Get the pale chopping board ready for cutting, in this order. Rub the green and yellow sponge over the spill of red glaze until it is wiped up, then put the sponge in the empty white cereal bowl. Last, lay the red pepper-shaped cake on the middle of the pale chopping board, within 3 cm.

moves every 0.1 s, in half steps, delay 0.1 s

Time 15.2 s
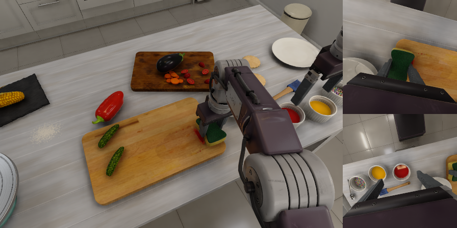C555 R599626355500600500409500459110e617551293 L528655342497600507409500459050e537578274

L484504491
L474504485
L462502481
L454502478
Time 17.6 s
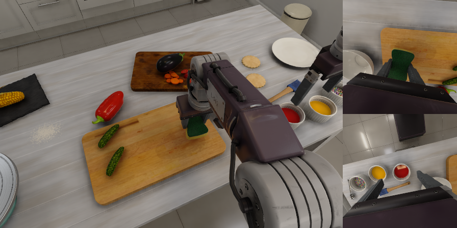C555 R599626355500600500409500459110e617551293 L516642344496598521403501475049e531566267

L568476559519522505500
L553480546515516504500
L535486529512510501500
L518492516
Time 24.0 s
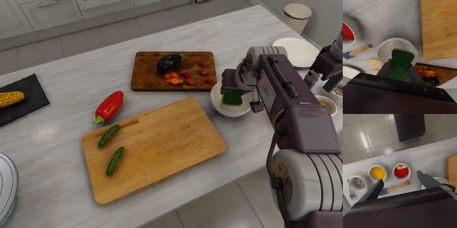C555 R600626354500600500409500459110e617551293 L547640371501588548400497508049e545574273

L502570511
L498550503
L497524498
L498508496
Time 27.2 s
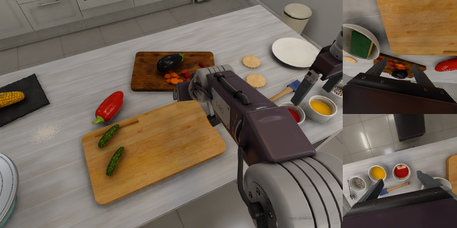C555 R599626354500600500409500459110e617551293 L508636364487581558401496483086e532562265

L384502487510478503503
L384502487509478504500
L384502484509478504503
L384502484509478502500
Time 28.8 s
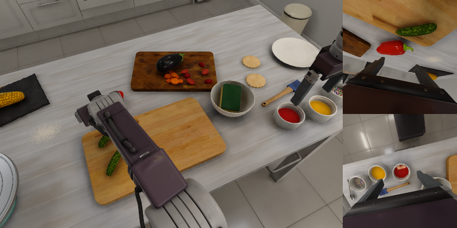C555 R599626354500600500409500459110e617550293 L437638356457568559419500441098e503586264

hold
hold
hold
hold
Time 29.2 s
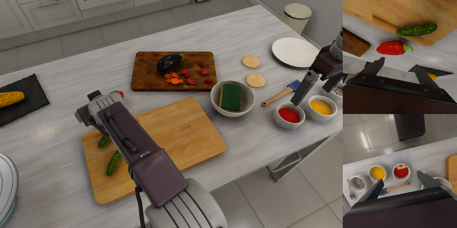C555 R599626354500600500409500459110e617551293 L437638356457568559419500441098e504586264

L504498498
hold
L504498498
hold
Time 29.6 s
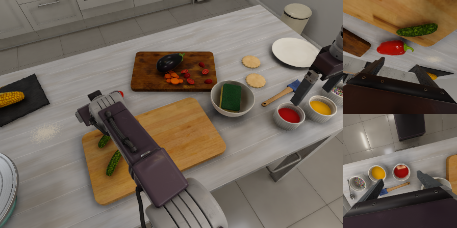C555 R599626354500600500409500459110e617551293 L437638356457568559419500441098e504586264

hold
hold
L502516497
L502538497
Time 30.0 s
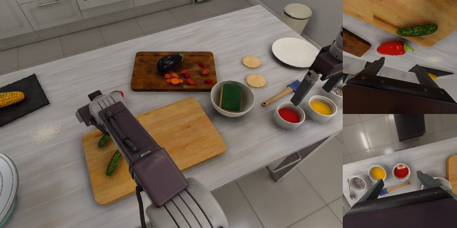C555 R599626354500600500409500459110e617551293 L437639356457568559419500441098e504585264

L502560497
L504568498498500499500
L516556502497504498500
L531536509495506496500
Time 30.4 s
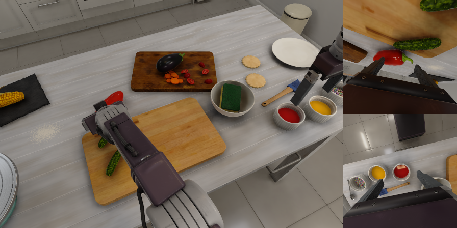C555 R599626354500600500409500459110e617551293 L438651356458569559419500441098e503590265

L544516511495506496500
L552504512494506495500
L553496513494508495500
L553496513494510495500
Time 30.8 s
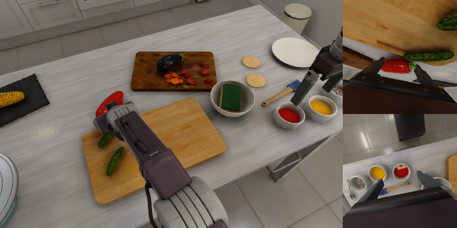C555 R599626354500600500409500459110e617550293 L447655359462573558416500445099e506592267

L553496513494510495500
L553496513492508497500
L550496510492508497500
L542496507494506495500
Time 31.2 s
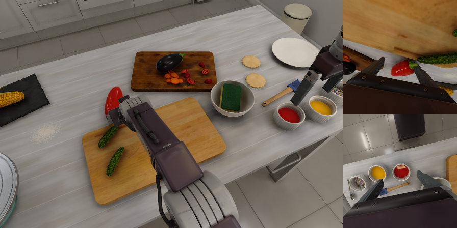C555 R599626354500600500409500459110e617551293 L457654362468576556413499451098e509591269

L512496497500502497500
L480496487503498500500
L461496488508494503500
L461498495512494507500
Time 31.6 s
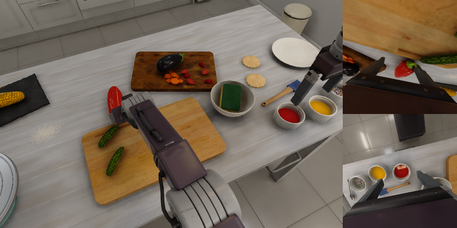C555 R599626354500600500409500459110e617551293 L457654362469577556413500451098e510590269

L470500507516496509500
L479500517519498512497
L486502522519500512500
L486502522519500512496
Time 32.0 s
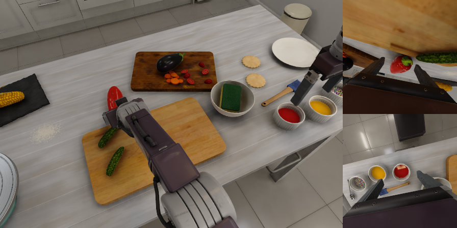C555 R599626354500600500409500459110e617551293 L451654365463568563414500449098e508590268

L486500522519500512500
L486500522520500513500
L486500522522500511500
L486500522520500510500
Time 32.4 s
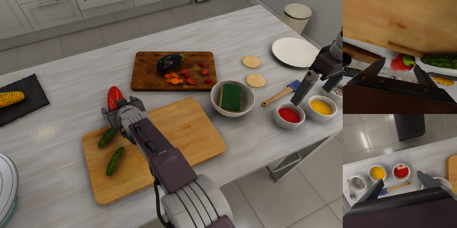C555 R599626354500600500409500459110e617550293 L448655370458556571414500449094e508595269

L487500518517500511497
L489500514516500509500
hold
L500498500
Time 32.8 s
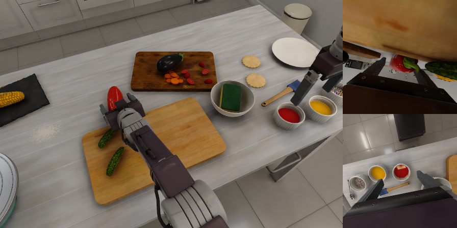C555 R599626354500600500409500459110e617550293 L446656374454545577414500449091e508603269

hold
L502498497500500500460
L502498497500500500460
L502498497500500500484
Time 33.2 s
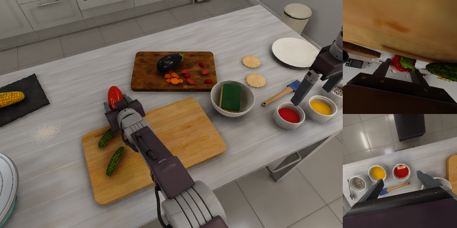C555 R599626354500600500409500459110e617550293 L446655374454544577414500449053e508604269

hold
hold
L500500497500500500496
hold
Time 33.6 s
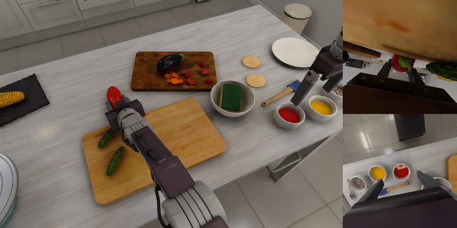C555 R599626354500600500409500459110e617551293 L446655374454544577414500449047e508604269

hold
hold
L501484496
L501468496
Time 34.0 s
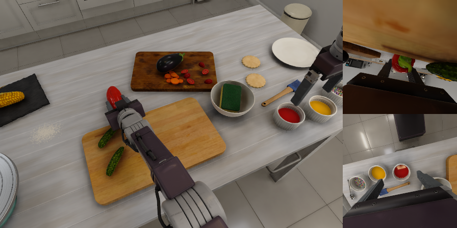C555 R599626354500600500409500459110e617551293 L446655374454544577414500449046e508605269

L504448495
L504434495
L505434494
L503450492
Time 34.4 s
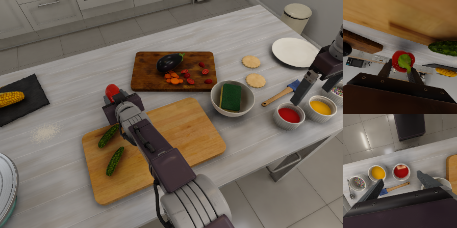C555 R599626355500600500409500459110e617550293 L446645374454544577414500449046e508595269

L501472496
hold
hold
L502496497502500501496
